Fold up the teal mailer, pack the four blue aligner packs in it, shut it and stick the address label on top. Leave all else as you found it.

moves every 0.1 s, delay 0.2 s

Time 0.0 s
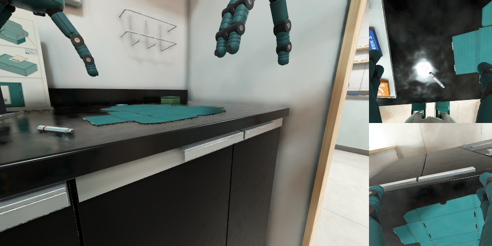C512 R532483313500600500413500450126t500425646i512574647m488574647e604422294 L439488315499600500586501551126t500575645i512426647m488426647e400447255 E470512

hold
R500497500 L500497500
R500491500e502496503 L500490500e501494500
R500483499501500500500e502488502 L501481499501500500500e503486499
R501476499501500501500e502480498 L501474500501500501500e504480498
R501472499e501475495 L500471499e506477498
R500473500e499471493 L500472500501500500500e506475496
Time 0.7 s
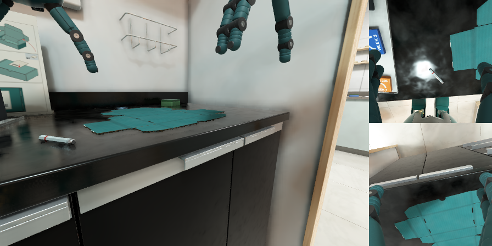C512 R532482312499600501413500450126t500425646i512574647m488574647e605424294 L440486315499600501586500551126t500575645i512426647m488426647e400448254 E470512

R500479500501500500500e498470492 L500478500e505477495
R500479500e499470491 L500479499e506477495
R501477500e498467489 L501476499e508474494
R501479499e497466488 L500480500e509475493
R500481499e495466488 L500482500e510476493
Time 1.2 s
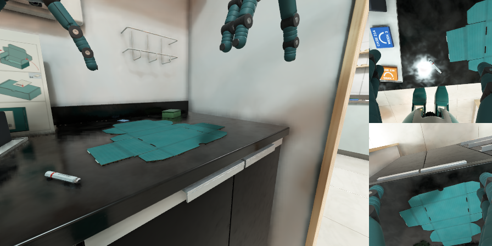C512 R533482310498600502413500450126t500425646i512574647m488574647e606423288 L441485313499600502586500551126t500575645i512426647m488426647e405449251 E470512

R500483500e494467489 L500484500e512478493
R499488501499500500500e491467490 L499490501499500500500e514482492
R499496502499500499500e490476494 L499499502e512490495
R499503502499500499500e493491500 L499506502499500499500e505499499
L499508501
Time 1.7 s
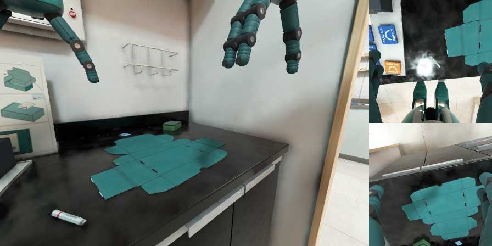C512 R534488309499600501413500450126t500425646i512574647m488574647e603420281 L442492312499600501586501551126t500575645i512426647m488426647e412453246 E470512

hold
hold
hold
E509502
E533508
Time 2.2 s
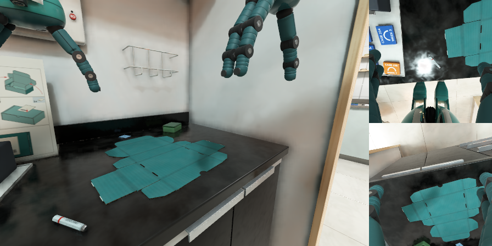C512 R534490309500600500413500450126t500425646i512574647m488574647e601419281 L441495312500600500586500551126t500575645i512426647m488426647e413453245 E470512

E565516
E594524
E606527
R500500500 E597524
E568517
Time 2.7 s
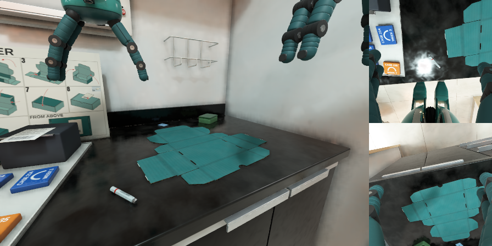C516 R556488297500600500403500476126t500425646i512574647m488574647e613417251 L468493325500600500597500525126t500575645i512426647m488426647e422451269 E486516

hold
hold
hold
hold
hold
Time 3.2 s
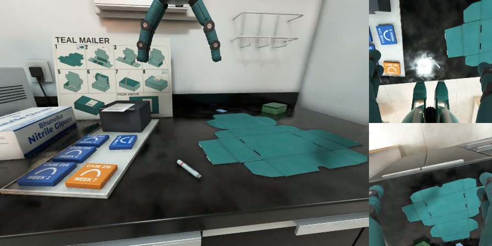C520 R574487279500600500400500505126t500425646i512574647m488574647e616415218 L498492331500600500600500496126t500575645i512426647m488426647e438450291 E503520

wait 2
R501499500
R503499500
R506499501501501500500
R509498502503503500500
R512498502504504501500e508505490
R515498502504504501500e509506488
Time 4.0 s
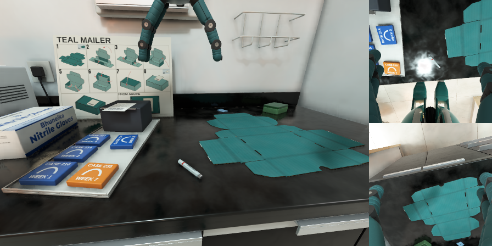C520 R576486279500600501400500506126t500425646i512574647m488574647e617416217 L499492331500600500600500495126t500575645i512426647m488426647e438450291 E503520

R517498502505504501500e511509488
R518500503505505501500e513512488
R519501504506505501500e514514488
R518503504506506502500e515518489
R516504505506505502500e516520490
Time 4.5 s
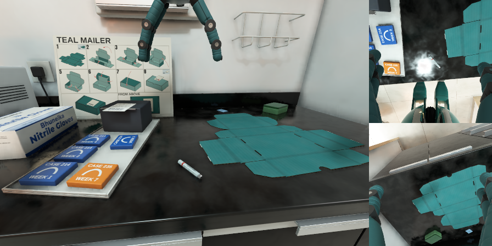C520 R585486281498599511401496515126t500425646i512574647m488574647e622421210 L499492331500600500600500495126t500575645i512426647m488426647e438449291 E503520

R514507506506504502500e516523494
R511508507506503503500e516524496
R507511509505502504500e516527500
R503513511505501504500e513527505
R497515513505500503500e512528510
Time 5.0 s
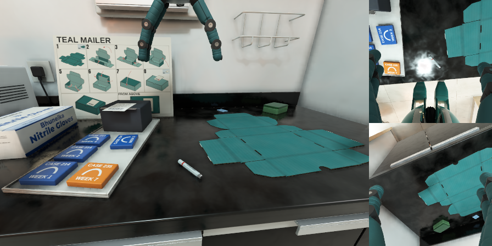C520 R592489284493597522403489522126t500425646i512574647m488574647e631433206 L499491331500600500600500495126t500575645i512426647m488426647e438450291 E503520

R491513515505499502500e511526513
R486513515504497502500e508526519
R481512517504495502500e505522522
R478511517504495501500e502519525
R474509517505494500500e500516527
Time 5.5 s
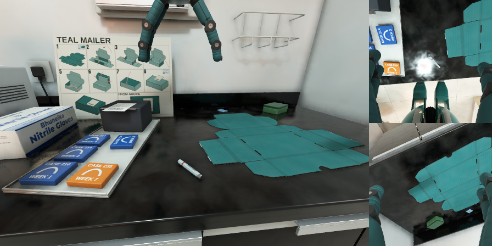C520 R588496292487595530403481517126t500425646i512574647m488574647e638447213 L499492331500600500600500495126t500575645i512426647m488426647e438450291 E503520

R472507516505493500500e496512528
R470505515504492499500e495509529
R470506513504493498500e493506529
R471503512505493497500e492504527
R473499510505493497500e491500524
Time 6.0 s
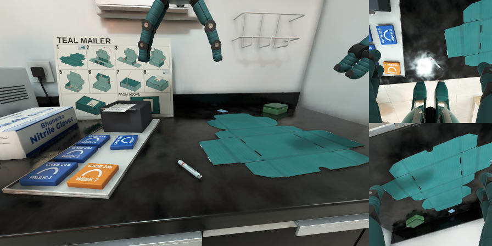C520 R574500300484592535402481505126t500425646i512574647m488574647e637456228 L499492331500600500600500495126t500575645i512426647m488426647e438450291 E503520

R475501507504493497500e491499522
R478500506503494497500e492498519
R481499505503495497500e492496516
R484499504503495498500e492495513
R488500503502496498500e494496510
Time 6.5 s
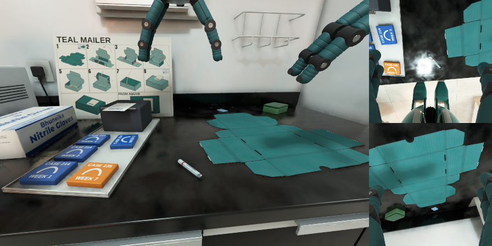C520 R559500305485590540401487491126t500425646i512574647m488574647e632456241 L499491331500600500600500495126t500575645i512426647m488426647e438450291 E503520

R492500502502497499500e496498506
R496499501e498499502
R498500500e499499501
hold
R500500500
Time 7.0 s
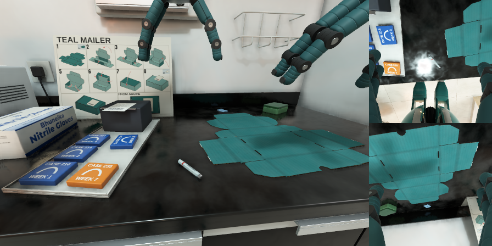C520 R554500307485589542402490485126t500425646i512574647m488574647e629454246 L499491331500600500600500495126t500575645i512426647m488426647e438449291 E503520

hold
R500500500500500499500
R500500500 B498497500
B494491501
B489484502
B485478503
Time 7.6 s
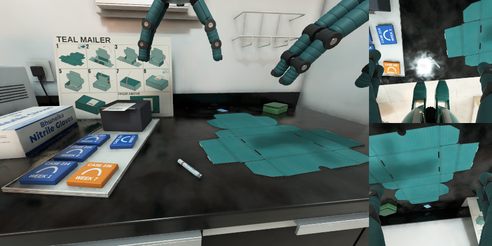C520 R554500307485589542402491485126t500425646i512574647m488574647e629454246 L499492331500600500600500495126t500575645i512426647m488426647e438449291 E503520

B482474504
B480470504
B478467504
B477465505
B477465505
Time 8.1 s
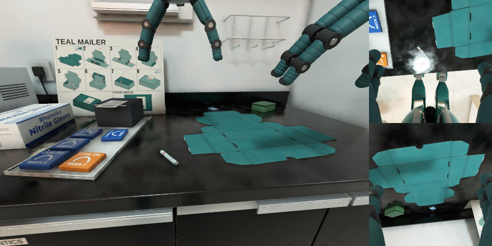C520 R554500307485589542402491485126t500425646i512574647m488574647e627454247 L499491331500600500600500495126t500575645i512426647m488426647e437449292 E503520

B477467504
B478468504
B481472504
B485477503
B488482502
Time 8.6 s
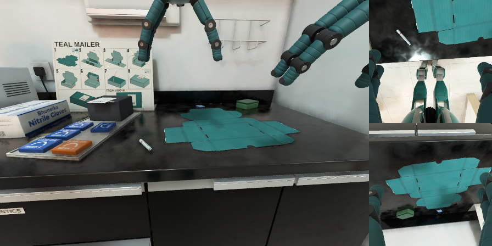C520 R554500307485589542402491485126t500425646i512574647m488574647e627454247 L499491331500600500600500495126t500575645i512426647m488426647e437450292 E503520

B492488502
B496494501
hold
R499500501
hold
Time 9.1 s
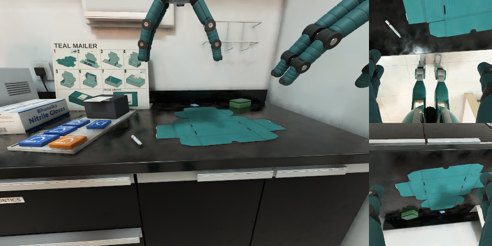C520 R554500307485589542402491485126t500425646i512574647m488574647e628454246 L499491331500600500600500495126t500575645i512426647m488426647e438450291 E503520

hold
hold
E497500
E486500
E474500
